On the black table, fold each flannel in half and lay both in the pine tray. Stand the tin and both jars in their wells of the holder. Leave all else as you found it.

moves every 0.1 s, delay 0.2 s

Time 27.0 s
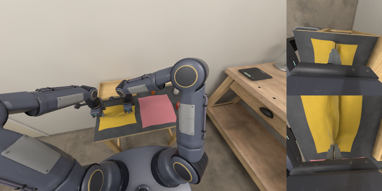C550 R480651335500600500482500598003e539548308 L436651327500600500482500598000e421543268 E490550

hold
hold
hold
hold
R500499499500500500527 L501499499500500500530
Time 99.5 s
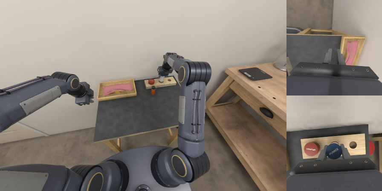C550 R545639417493594534598500519041e551559322 L426620339494594534482466592016e423538245 E490550

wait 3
R500500499
R500502499
R500503499
R500504500
R500504500
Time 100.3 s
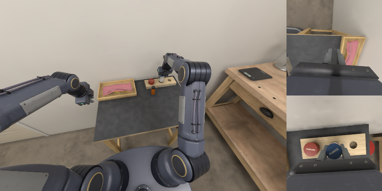C550 R545640416493594534598500519041e551559322 L426620339494594534482466592016e423538245 E490550

R501505499
R501504499
R500504499
R500504499
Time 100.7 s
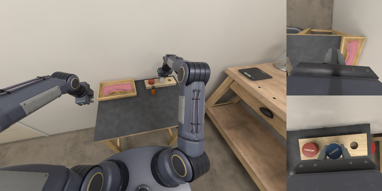C550 R545642417493594534598500519041e551560323 L426620339494594534482466592016e423538245 E490550

R500505499
R500505499
R500505499
R500505499
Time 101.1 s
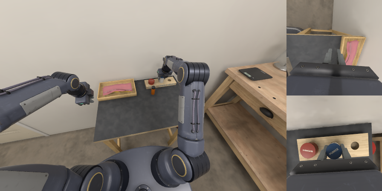C550 R545645417493594534598500519041e551561323 L426620339494594534482466592016e423538245 E490550

R500505499
R500504499
R501503499
R501502499
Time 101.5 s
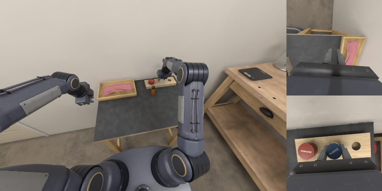C550 R545647417493594534598500519041e551562324 L426620339494594534482466592016e423538245 E490550

R500499499
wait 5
R501499499500500500521
hold
hold
hold
hold
